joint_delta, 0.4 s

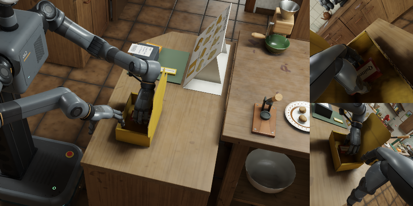R joints 39 103 -36 135 98 -39 5, 500 -220 990, 7 6 -100, 72 69 9, 96, tips 17 -13 122, 29 106 123, 6 107 124, -18 107 121. L joints 47 18 -30 82 68 -84 -44, 595 -18 853, 1 -1 -100, 1 100 -1, 50, tips 16 -9 123, 26 -76 125, 6 -76 124, -15 -76 121. Torso joints 594. Base. Camera 861 -1195 2179, -12 69 -72, 98 21 4

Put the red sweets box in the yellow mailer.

R500499500500500500500500t501500500i500500500m500500500r500500499 L481491486472490531470485t501485499i499507499m500505499r500502499 B500500500
